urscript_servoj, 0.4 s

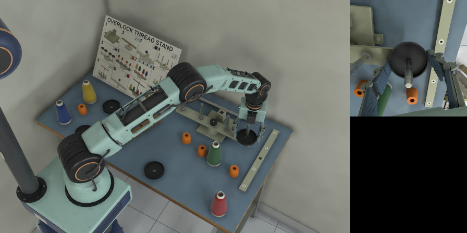R joints 26 65 5 61 -5 55 -42, 616 -262 837, -1 0 -100, 35 -94 -1, 79. Torso joints 396. Base. Camera -353 -582 2083, 54 37 -75, 56 -83 -1
servoj([0.4617, 1.1348, 0.0823, 1.0582, -0.0915, 0.9611, -0.7319])
rq_move(110)
set_torso([0.396])
set_base([0.000, 0.000, 0.0000])

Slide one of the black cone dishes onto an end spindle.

servoj([0.4618, 1.1336, 0.0823, 1.0610, -0.0916, 0.9592, -0.7318])
rq_move(85)
